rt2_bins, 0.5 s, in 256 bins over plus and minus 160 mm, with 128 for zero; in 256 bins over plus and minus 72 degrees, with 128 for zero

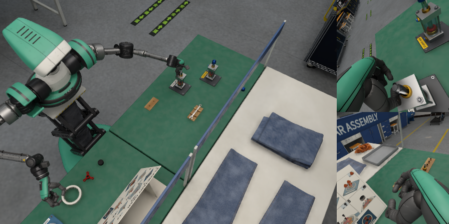R 533 -442 272, 69 27 -67, 35 -94 -1, 6, tips 17 32 106, 18 62 108, 7 43 74, -9 40 66, -22 39 59. L 473 637 129, 1 0 -100, 14 -99 0, 7, tips 18 -31 107, 18 -63 108, 7 -43 74, -10 -40 65, -22 -40 58. Base. Camera 1123 -467 1574, -30 45 -84, 82 57 2

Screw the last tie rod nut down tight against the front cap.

0 128 128 128 128 128 128 238 128 128 128 128 128 128 128 128 128 128 128 128 128 128 128 128 128 128 128 128 130 244 128 126 128 129 132 129 128 128 128 128 128 128 128 129 129 128 128 128
